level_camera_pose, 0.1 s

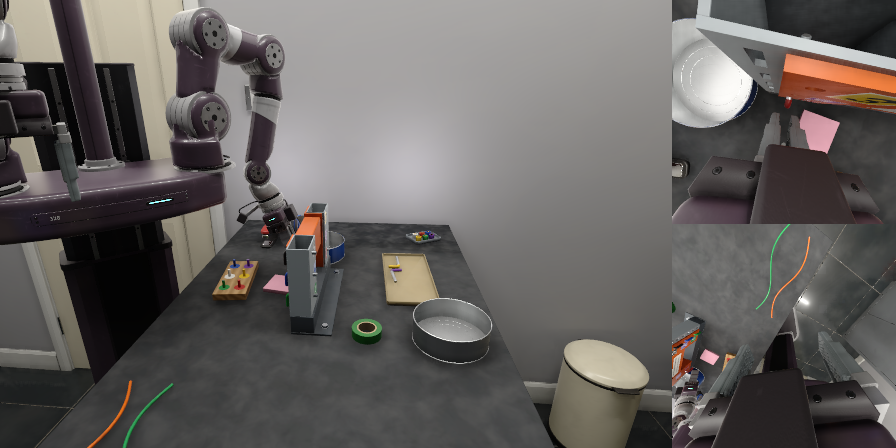R -384 132 459, 0 100 0, -82 0 -57, 94. L -117 425 956, 38 93 -4, -10 0 -99, 14. Base. Camera 501, 0 35 94, 100 1 0
R404533365500600500418500443094 L471606489538593496490500401014 B500500500

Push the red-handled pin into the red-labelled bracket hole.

L471606489538593496490500401015
